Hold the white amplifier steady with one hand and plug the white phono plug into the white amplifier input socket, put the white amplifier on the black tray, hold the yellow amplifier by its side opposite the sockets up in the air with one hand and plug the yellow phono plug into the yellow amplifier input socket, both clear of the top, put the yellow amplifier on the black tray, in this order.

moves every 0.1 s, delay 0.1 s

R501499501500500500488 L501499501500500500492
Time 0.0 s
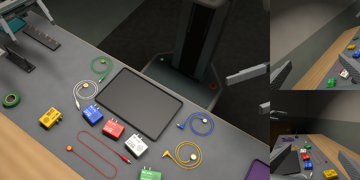C558 R414656404557507418418509444128e430682516 L567637329405507469475544586128e661703386

R502501499500501501500 L498502501500501499500
R504504496499502503477 L495506500501502498492
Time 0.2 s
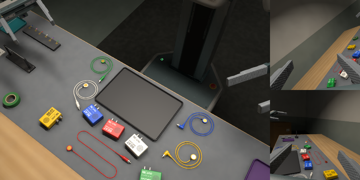C558 R414656403557507418418509444116e430682516 L567637329405507469475544586120e661703386

R509511490498504506500 L486514499501505495500
R514520483497506510488 L477523497502508491492
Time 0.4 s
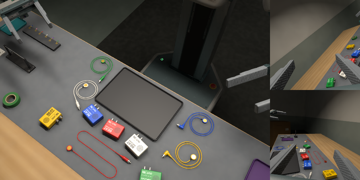C558 R415657403556508417417507445103e430683517 L566638329405509470477544587112e661703385

R519528475497509515500 L468532496503512487500
R523534470496511518488 L461539495504514484492
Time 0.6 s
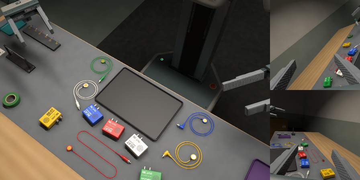C558 R418662398551511415414499449091e433687517 L560644328404516477486544589104e661700381

R525537467496512519500 L457544494504516483500
R525538467497513519487 L455546495504517482492e478479461
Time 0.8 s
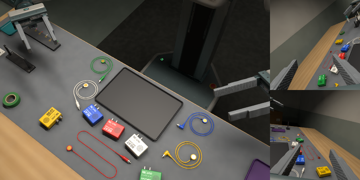C558 R421667394545513412412491453079e435689518 L555649327404523484495543590096e660698378

R524537469501512516500 L455547495504517481500e470479460
R524536471506512512488 L456547495504517481492e463480460
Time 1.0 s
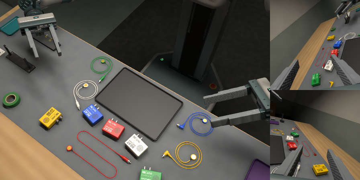C558 R426675387535518408410479461066e440695518 L545659326407535497512539591088e655693369

R522535473511511506500 L456547494504517481500e457481462
R522534475517510500500 L456546494505517481500e451481464
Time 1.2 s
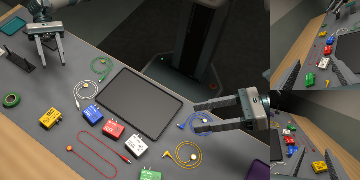C558 R429679383530522407409476465054e441695518 L540665325410543504522536591080e652692365

R521533477520509497500 L456546495504516481500e445481466
R520533478522510495500 L457545495504516481500e441481469
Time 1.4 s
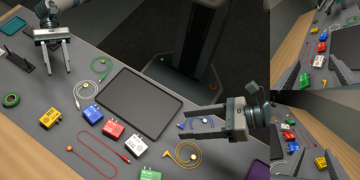C558 R433687378524534409407482469054e440695515 L530675324417554517537529588080e640687357

R520533479522510495500 L457545495504516481500e436480472
R520532480523510495500 L458544494504517481500e432477475
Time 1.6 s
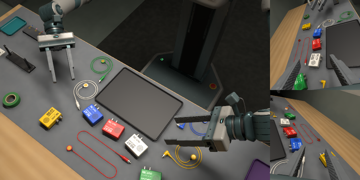C558 R436693374520544413405488472054e440695510 L523683323426562526548522585080e630684352

R518528482521509495500 L459543494504516482500e429474478
R516524485518508496500e508505458 L461541494503516482500e427472482
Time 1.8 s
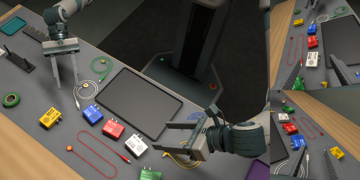C558 R439697372517552417403493475054e440695507 L518688322433567533556516581080e624682350

R512518489513506497500e512509465 L466536494502514484500
R509511493508504498500e514510473 L472529496502511487500
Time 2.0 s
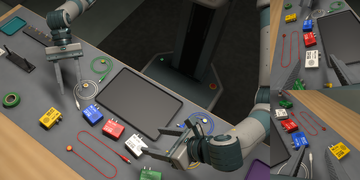C558 R442702368515561422402498480054e441696498 L509697320446573542567507574080e606676345

R504505497505502499500e510507483 L481519497501507491500
L490511499500504495500
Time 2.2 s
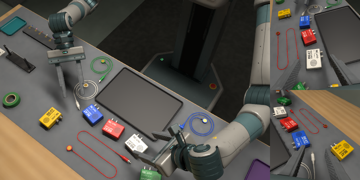C558 R442703368514563424402500481054e443697496 L506700320452575545570502571080e602673345

L496504500
hold
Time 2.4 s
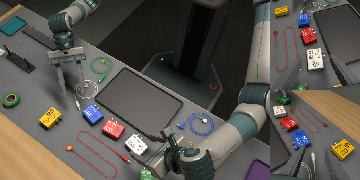C558 R443703368514564425402500482054e444698494 L505702319455576547572500569080e597671344

hold
hold
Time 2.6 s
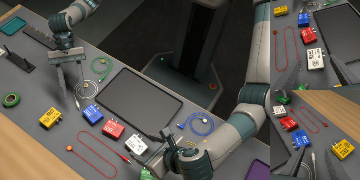C558 R443703368514564425402500482054e444698494 L504702319455576546572500569080e596671344

hold
R501499501
R502498501 L501498502
hold
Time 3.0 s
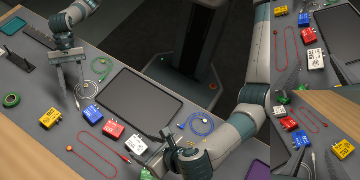C558 R443703368514564425402500482054e444698494 L504702319455576546572500569080e596671344

hold
hold
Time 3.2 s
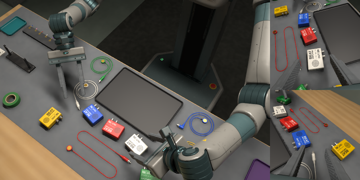C558 R443703368514564425402500482054e444698494 L504702320455576546572500570080e596671344

R501500501500500500484 L500500501500500500487
R501503500e505505497 L500504501
R501509498500500500478e510509495 L499509503500500500490
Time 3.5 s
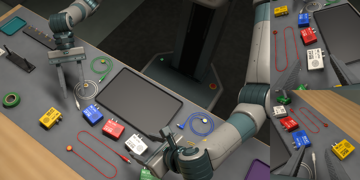C558 R443703368514564425402500482052e444698494 L504702320455576546572500570071e596671344

R501519495 L497519504
R501526492500499500500 L495526505
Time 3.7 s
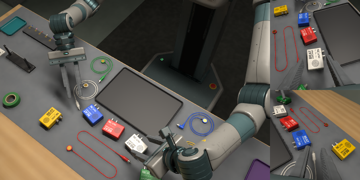C558 R443704367514564425402500481030e445699493 L504703320455577546572500570061e596671345

R501528492 L495528505
R501524494 L497523504
